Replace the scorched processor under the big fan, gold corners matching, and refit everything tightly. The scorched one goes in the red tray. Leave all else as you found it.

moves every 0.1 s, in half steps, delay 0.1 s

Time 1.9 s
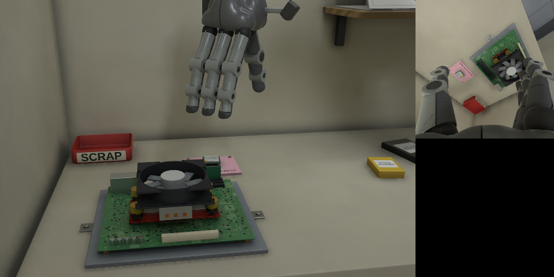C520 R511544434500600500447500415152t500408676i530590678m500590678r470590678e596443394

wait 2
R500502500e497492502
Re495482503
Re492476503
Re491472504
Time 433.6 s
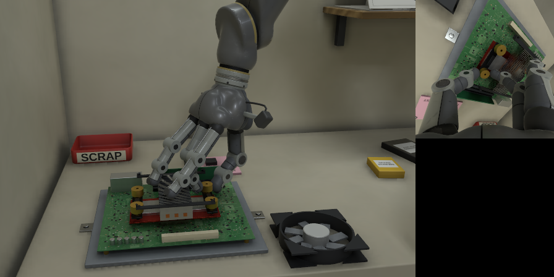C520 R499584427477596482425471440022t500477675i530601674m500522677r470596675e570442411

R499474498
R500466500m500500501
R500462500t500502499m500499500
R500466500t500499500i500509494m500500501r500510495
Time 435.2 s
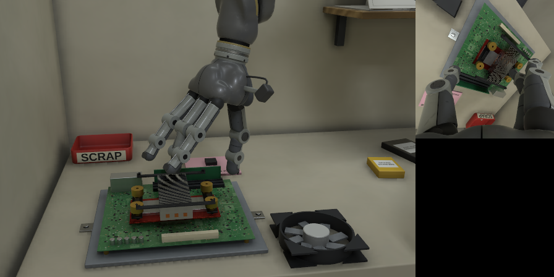C520 R499573427477596482425471440128t500423682i530595678m500575682r470599675e576437407

Rt500490496m500511497r500495502
hold
R500496500t500501499i500495499m500496500r500495500
R500480500t500504499i500493500m500495500r500495500
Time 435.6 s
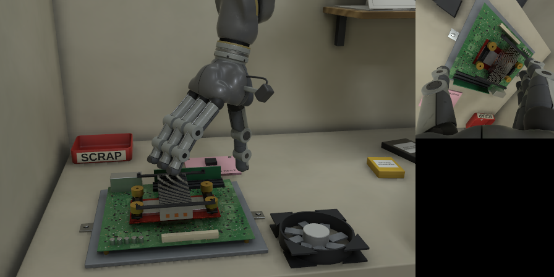C520 R499573427477596482425471440152t500408676i530593677m500591678r470591678e576437407

R503464498500498500500i500493501r500496500
R518462487503486498500i500499500m500501499r500500499
R539470475505472494500t500507502i500495501m500496501r500495501
R562488459509456491500t500501500i500498500m500499500r500498500
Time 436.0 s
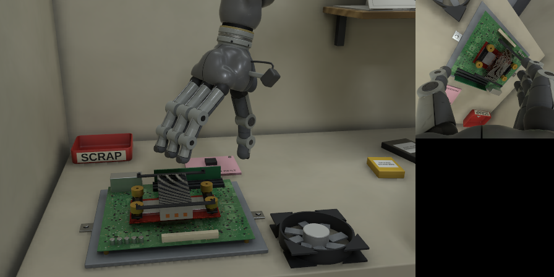C520 R502566425480596482430473434150t500413676i530586678m500586678r470586678e579434404

R578504447512444489500t500508502i500495501m500495501r500495501
R589510442515440490500t500498499i500501499m500501499r500501499
R590512441516438491500
R590512441517438493500
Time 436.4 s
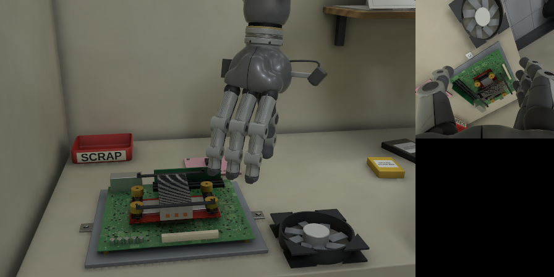C520 R520567413493599486462485409143t500417677i530583678m500583679r470582678e587429398

R588514440518438494500i500501500r500501500
R576518448515446497500
R560526460510460497500
R537540476508476497500
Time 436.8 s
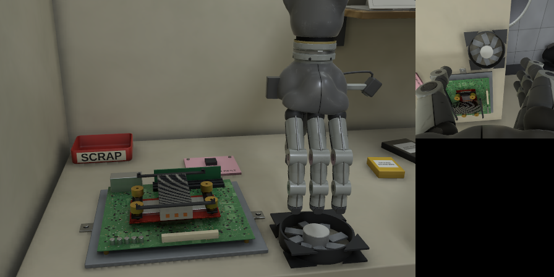C520 R538570402499600498505498400147t500414676i530584678m500584678r470584678e597424390

R515552490503488498500
R503548498e453514506
R503538500
R502520499
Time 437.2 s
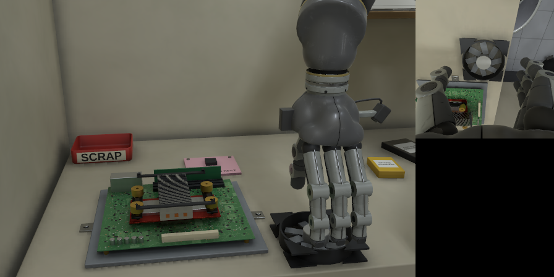C520 R541581400500600500513500401148t500414676i530584678m500584678r470584678e591426390

hold
hold
hold
R500500500
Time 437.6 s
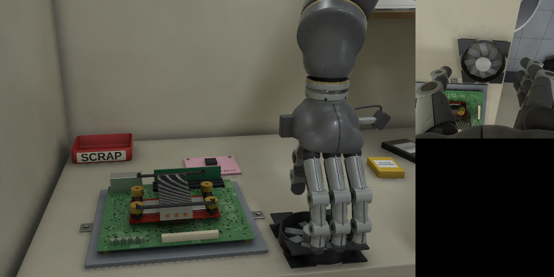C520 R541582399500600500513500401148t500414676i530584678m500584678r470584678e588427390

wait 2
R504514502
R507528503
R507534503
R506534501
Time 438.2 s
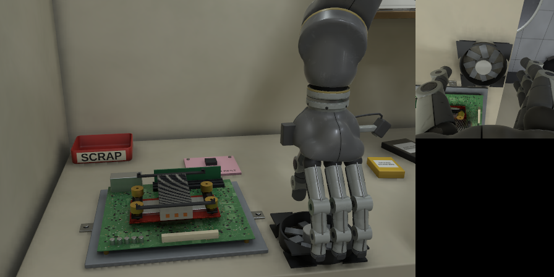C520 R542587400500600500513500401148t500414676i530584678m500584678r470584678e585428391

R503532500
R500526500501500502500
R500514500
hold
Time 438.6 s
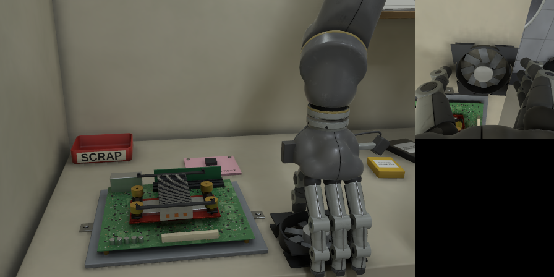C520 R542593400500600500513500401148t500414676i530584678m500584678r470584678e579432393

R500500500
hold
hold
hold
Rt500505500i500496500m500495500r500496500
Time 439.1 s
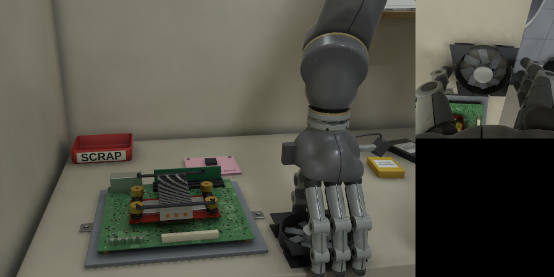C520 R542593400500600500513500401148t500414676i530584678m500584678r470584678e578432393

Rt500512500i500488500m500487500r500488500
Rt500512500i500488500r500488500
Rt500509500i500488500m500488500r500489500
Rt500505500i500488500m500488500r500489500
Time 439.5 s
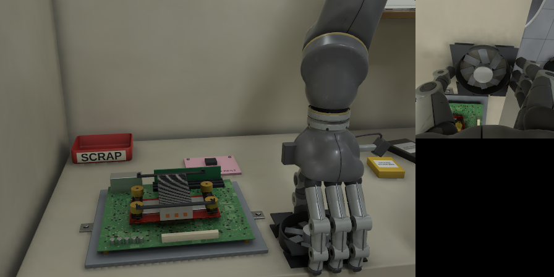C520 R542593400500600500513500401125t500424676i530573678m500572678r470573678e578432393

Rt500504500i500488500m500487500r500488500
Rt500492499i500490500m500495500r500489500
Rt500505502i500499501m500497501r500499501
Rt500523503i500494501m500491501r500495501
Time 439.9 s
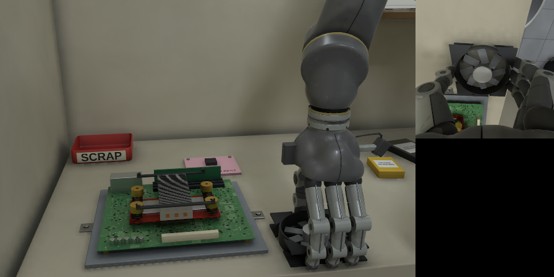C520 R542593400500600500513500401117t500423676i530561678m500563678r470561678e578432393

Rt500542501i500489501m500483501r500487501
Ri500483500m500481500r500484500
Rt500541496i500475498m500473498r500476498
R500500500m500472498
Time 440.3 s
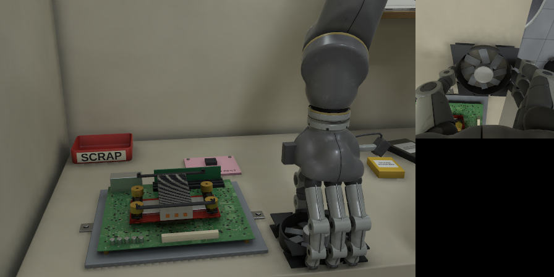C520 R542593400500600501513501401112t500429677i530562679m500564678r470562679e578432393

hold
Ri500478499m500474499r500480499
R500498500
R500488500
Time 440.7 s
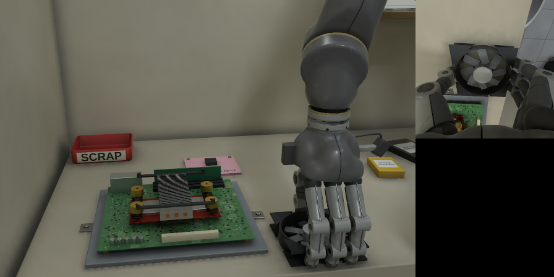C520 R542593400500600500513500401111t500427676i530559678m500562678r470559678e578432393

R500474500
R500454500
R498436501
R494426502
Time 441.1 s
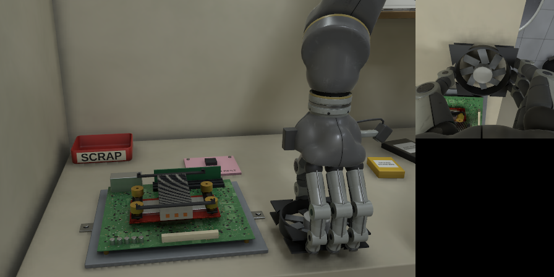C520 R542585400500600500513500401111t500428675i530559678m500562678r470559678e584429392

R486426505
R465440510
R443460516
R416480523
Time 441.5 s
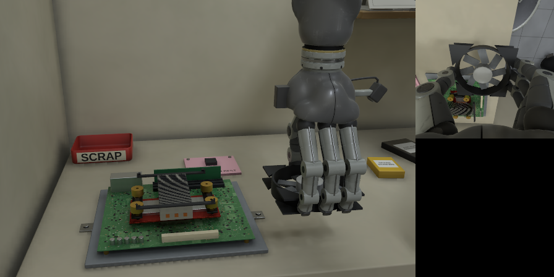C520 R537571401499600500513500401111t500428675i530559678m500562678r470559678e597424388

R398494528
R389500530
R389500530
R390500531
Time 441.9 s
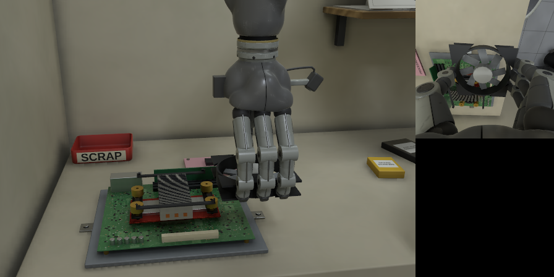C520 R514569408501600500513500401111t500428675i530559678m500562678r470559678e584429393

R390500531
R396500530e435544512
R407500524
R440510516
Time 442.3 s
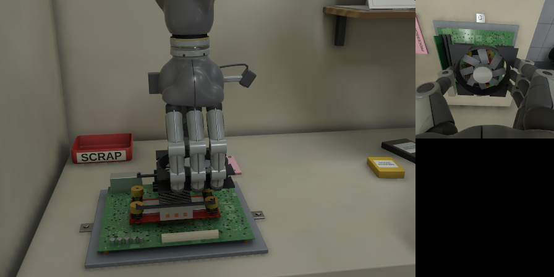C520 R490569414501600500513500401111t500428675i530559678m500562678r470559678e568439398

R474520509
R495514503
R500502500
R500498500
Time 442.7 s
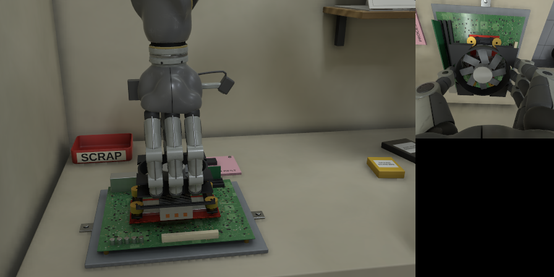C520 R484573416500600500513500401111t500428675i530559678m500562678r470559678e561444399

R500498500501498502500
hold
hold
hold
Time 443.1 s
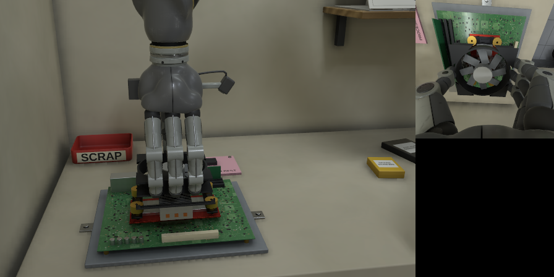C520 R484572416499600501514501401111t500428675i530559678m500562678r470559678e562444399

R502506499
R500510497
R499512498
R500512500501500502500
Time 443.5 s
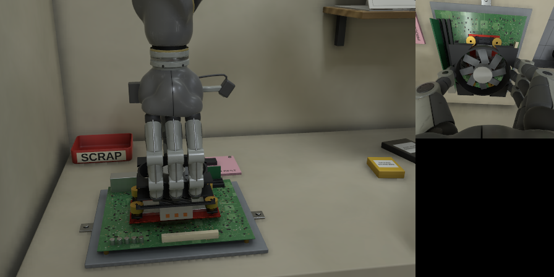C520 R484574416500600501514501401111t500428675i530559678m500562678r470559678e561445399

R500510500
R500508500
hold
R500502500
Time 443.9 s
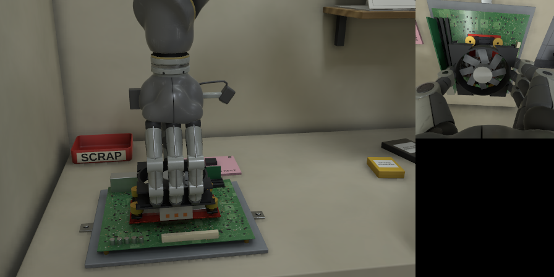C520 R484576416499600501514501401111t500428675i530559678m500562677r470559678e560445399

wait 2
R500504500
R500510500
R500516500
R500522500
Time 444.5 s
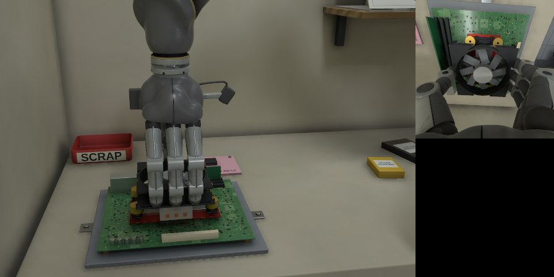C520 R484576416499600501514501401111t500428675i530559678m500562677r470559678e560446400

R500526500
R500528500i500481500m500476500
R500528500t500541499m500477500r500482500
R499530498t500540499i500482500
hold
Rt500538500m500478501r500483500
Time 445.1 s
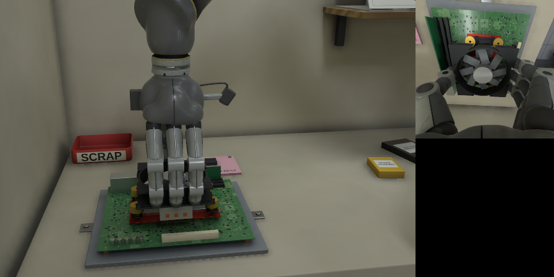C520 R484577416498600501514501401112t500428675i530559678m500563677r470559678e560446400

R499532498m500478500
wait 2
R499522498
R499514498
R499506498
R499500498t500539499m500477500
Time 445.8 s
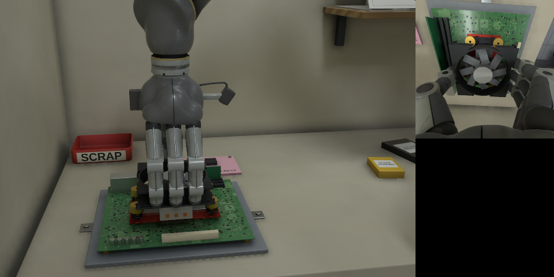C520 R484577416499600501514501401112t500428675i530559678m500563677r470559678e560446400

R499500498
hold
Rt500541499i500481500r500482500
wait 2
Rt500521502i500490500m500488501r500491500
Rt500500499i500499500m500500501r500499500
Rt500499500i500501500m500501500r500501500
R500500500t500498500i500503500m500503500r500503500
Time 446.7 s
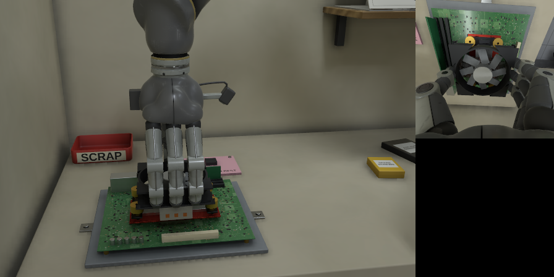C520 R484577416499600501514501401115t500426675i530560678m500564677r470560678e560446400

Rt500498500i500504500m500504499r500504500
Rt500496500i500510500m500508500r500510500
Rt500491500i500518500m500514500r500517500
Rt500493501i500515500r500514500
Rt500497501i500509500m500507501
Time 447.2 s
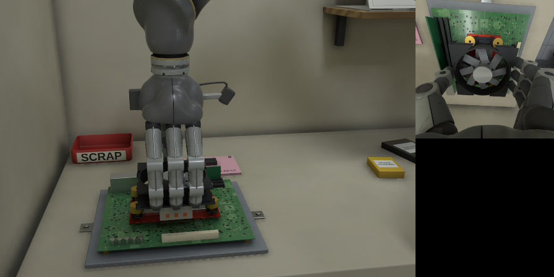C520 R484576416499600501514501401128t500421675i530570678m500572677r470570678e560446400

Rt500501501i500502500
hold
Rt500501500
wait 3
R500484500
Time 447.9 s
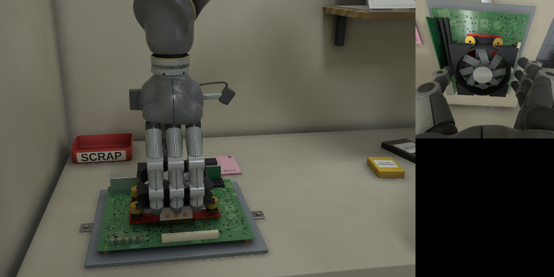C520 R484576416499600501514501401137t500419675i530579678m500579678r470578678e560445400

R500464500
R502442499
R506428498
R521424495
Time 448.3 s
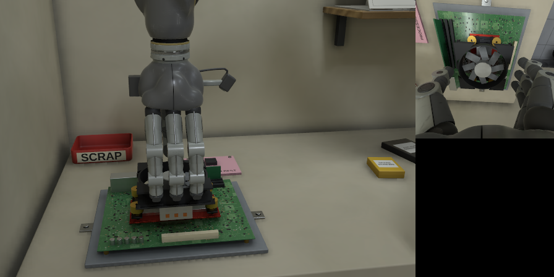C520 R484569416499600501514501401137t500419675i530579678m500579678r470578678e564442399

R537428491
R548432485
R551436486
R544450489
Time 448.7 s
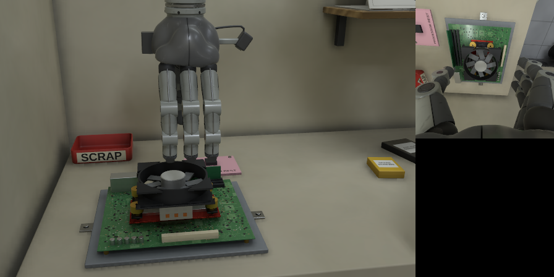C520 R491553414498600501514501401137t500419675i530579678m500579678r470578678e576433395

R531466492
R515484497500500497500
hold
hold
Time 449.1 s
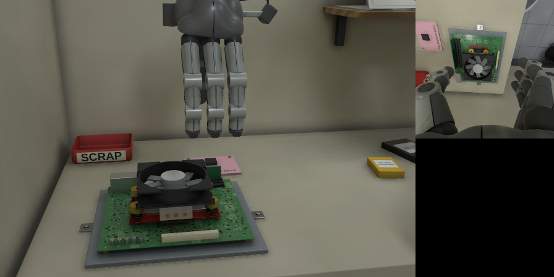C520 R499544412498600501514502401137t500419675i530579678m500579678r470578678e585429393

R500500500
hold
hold
hold
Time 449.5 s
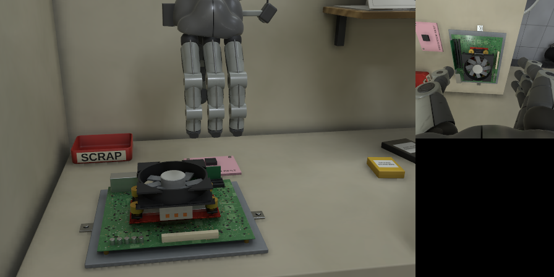C520 R499544412499600502514502401137t500419675i530579678m500579678r470578678e584429393

hold
hold
hold
hold
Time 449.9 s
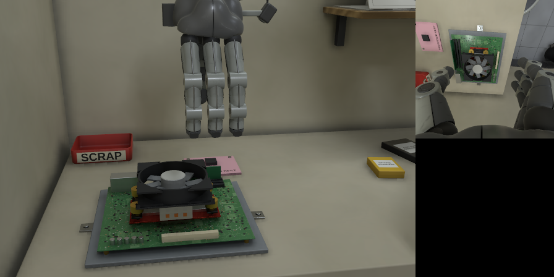C520 R499544412499600501514502401137t500419675i530579678m500579678r470578678e584429393

hold
hold
hold
hold
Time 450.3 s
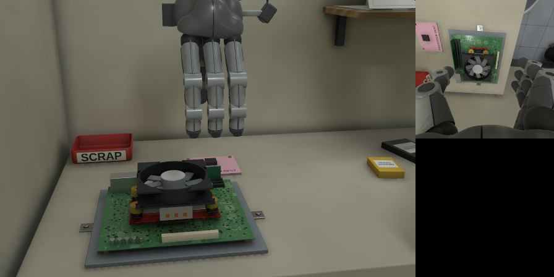C520 R499544412499600501514502401137t500419675i530579678m500579678r470578678e584429393

done
